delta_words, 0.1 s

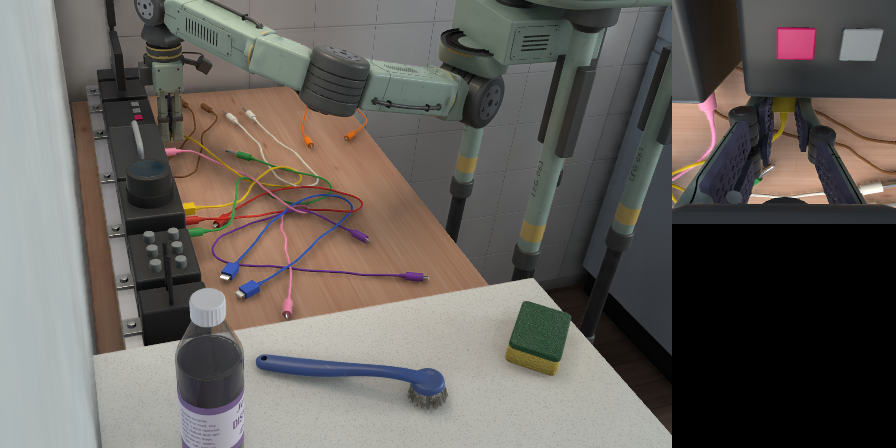R -276 655 1261, 0 100 0, -34 0 94, 17. Base. Camera 714, 4 56 83, 100 -7 0

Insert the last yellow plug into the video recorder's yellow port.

R left 13 near 7 tipnear 1 tipleft 2 close 17
